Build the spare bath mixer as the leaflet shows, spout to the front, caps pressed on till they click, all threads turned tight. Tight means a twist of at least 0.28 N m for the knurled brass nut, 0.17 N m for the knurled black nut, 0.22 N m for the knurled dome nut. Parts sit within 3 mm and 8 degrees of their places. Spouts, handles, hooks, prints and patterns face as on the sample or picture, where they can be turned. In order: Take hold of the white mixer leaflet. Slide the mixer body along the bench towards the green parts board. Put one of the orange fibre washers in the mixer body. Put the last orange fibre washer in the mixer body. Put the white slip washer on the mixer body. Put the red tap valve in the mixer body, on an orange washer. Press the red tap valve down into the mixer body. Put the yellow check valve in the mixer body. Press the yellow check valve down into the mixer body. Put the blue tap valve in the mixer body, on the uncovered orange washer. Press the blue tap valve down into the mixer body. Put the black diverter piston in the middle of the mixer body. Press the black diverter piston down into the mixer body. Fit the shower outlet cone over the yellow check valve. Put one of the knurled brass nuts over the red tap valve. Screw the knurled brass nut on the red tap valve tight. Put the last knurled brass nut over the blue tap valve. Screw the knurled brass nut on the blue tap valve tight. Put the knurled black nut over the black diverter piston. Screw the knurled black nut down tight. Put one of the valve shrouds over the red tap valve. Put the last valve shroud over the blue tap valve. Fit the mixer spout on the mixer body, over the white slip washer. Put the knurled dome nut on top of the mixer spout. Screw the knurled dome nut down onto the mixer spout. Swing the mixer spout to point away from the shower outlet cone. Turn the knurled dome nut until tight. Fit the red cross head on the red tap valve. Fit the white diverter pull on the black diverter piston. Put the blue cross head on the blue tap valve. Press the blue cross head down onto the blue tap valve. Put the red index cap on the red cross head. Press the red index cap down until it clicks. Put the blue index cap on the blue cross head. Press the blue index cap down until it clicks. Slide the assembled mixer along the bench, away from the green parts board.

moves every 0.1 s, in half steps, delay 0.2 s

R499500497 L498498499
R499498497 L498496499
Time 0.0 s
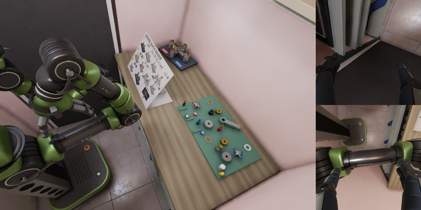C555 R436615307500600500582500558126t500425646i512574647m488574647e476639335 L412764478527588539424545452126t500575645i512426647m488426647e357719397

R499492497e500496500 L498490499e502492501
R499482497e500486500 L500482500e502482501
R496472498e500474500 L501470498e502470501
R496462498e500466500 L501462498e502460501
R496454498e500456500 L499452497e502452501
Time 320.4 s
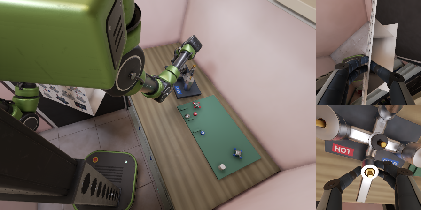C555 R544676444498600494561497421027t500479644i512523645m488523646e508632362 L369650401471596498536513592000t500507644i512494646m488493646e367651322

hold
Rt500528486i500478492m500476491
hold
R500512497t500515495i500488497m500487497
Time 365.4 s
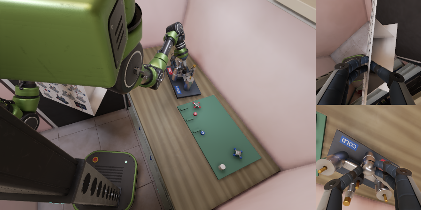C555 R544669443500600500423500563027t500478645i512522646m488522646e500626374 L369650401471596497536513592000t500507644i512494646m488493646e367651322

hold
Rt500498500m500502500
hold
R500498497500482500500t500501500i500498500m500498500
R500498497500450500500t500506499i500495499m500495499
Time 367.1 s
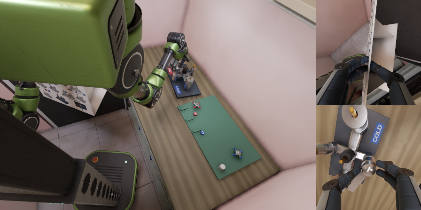C555 R544669444500600500426500432031t500475646i512524646m488524646e496639357 L369650401471596497536513592000t500507644i512494646m488493646e367651322

R497498498t500502500i500496500m500496500
Rt500499500i500496500m500501500
Rt500502499i500501500m500499500
Rt500514495i500493497m500491497
Rt500524490i500485494m500483494
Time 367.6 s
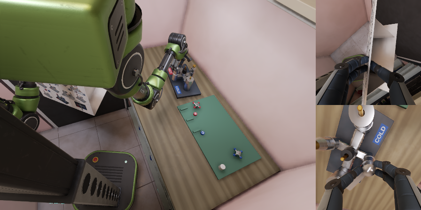C555 R544669444500600501431500428026t500478646i512520647m488522647e496639356 L369650401471596497536513592000t500507644i512494646m488493646e367651322

Rt500521492i500487496m500486495
Rt500522490i500485495m500483494
Rt500524489i500483494m500481493
Rt500527487i500481493m500479492
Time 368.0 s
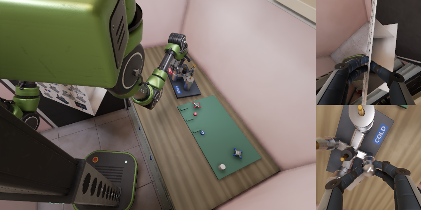C555 R544670444500600501431500428022t500481645i512519646m488520646e496639356 L369650401471596497536513592000t500507644i512494646m488493646e367651322

Rt500530485i500479491m500476490
hold
hold
R496496495500516500500
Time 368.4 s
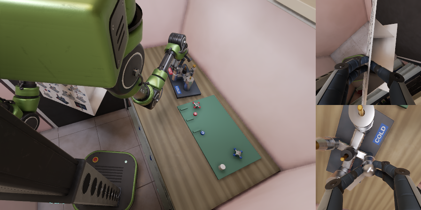C555 R544670444500600500431500428021t500481645i512518646m488520646e496639356 L369650401471596497536513592000t500507644i512494646m488493646e367651322

R496498495498530499500
R496498495498542499500
R496498495498546499500
R496496495500548500500
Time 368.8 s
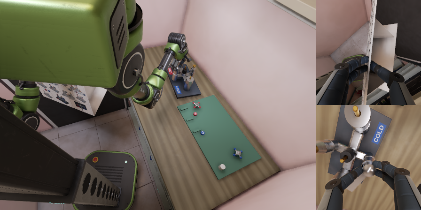C555 R544670444500600500424500435021t500481645i512518645m488520646e496639357 L369650401471596497536513592000t500507644i512494646m488493646e367651322

R496496495500548500500
R496496495501548498500
R496496495501548498500
R496496495498548499500
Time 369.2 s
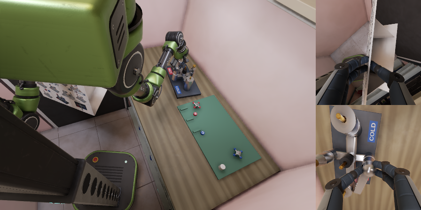C555 R544670444499600500410500457021t500481645i512518645m488520646e496638359 L369650401471596497536513592000t500507644i512494646m488493646e367651322

R498496496498548499500
R498496496498548499500
R498496496500548500500
R498496496500548500500
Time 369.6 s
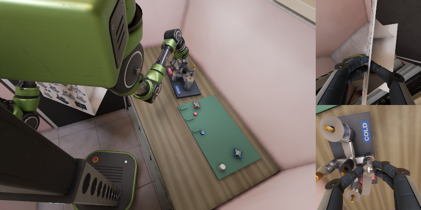C555 R544670443500600500402500483021t500481645i512518645m488520646e496636362 L369650401471596497536513592000t500507644i512494646m488493646e367651322

R498496496500548500500
R498496496500548500500
R498496496498548499500
R498496496498548499500
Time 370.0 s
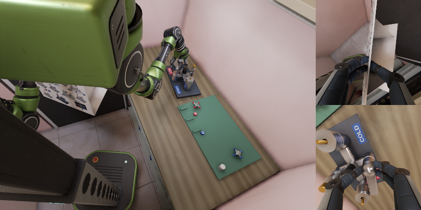C555 R544670443500600500401500510021t500481645i512518645m488520646e496634366 L369650401471596497536513592000t500507644i512494646m488493646e367651322

R498496496498546499500
R498496496500546500500
R498496496500546500500
R498496496500546500500
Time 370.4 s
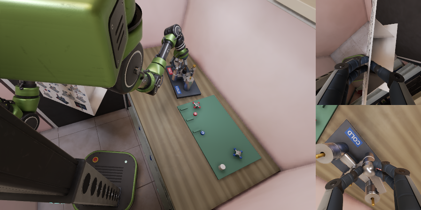C555 R544670443500600500407500536021t500481645i512518645m488520646e497631370 L369650401471596497536513592000t500507644i512494646m488493646e367651322

R500496497500544500500
R500496497500532500500
hold
hold
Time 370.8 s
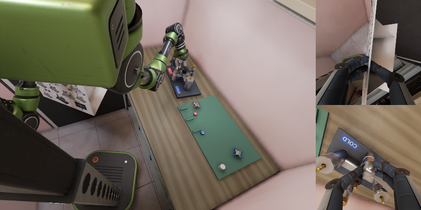C555 R544670443500600500421500561021t500481645i512518646m488520646e499627374 L369650401471596497536513592000t500507644i512494646m488493646e367651322

hold
hold
hold
Rt500522490i500484494m500482493
Rt500508497i500494498m500493498
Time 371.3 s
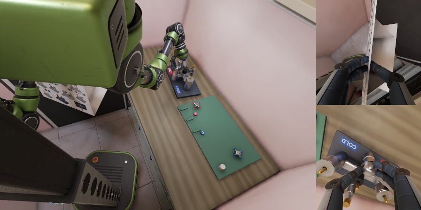C555 R544670443499600500422500563021t500481645i512518646m488520646e500627374 L369650401471596497536513592000t500507644i512494646m488493646e367651322

Rt500499500i500501500m500501500
Rt500498500i500502500m500502500
Rt500497500i500502500m500503500
Rt500496500i500503500m500503500
Rt500495500i500505500m500504500
Rt500496500i500505500m500503500
Rt500497500i500503500
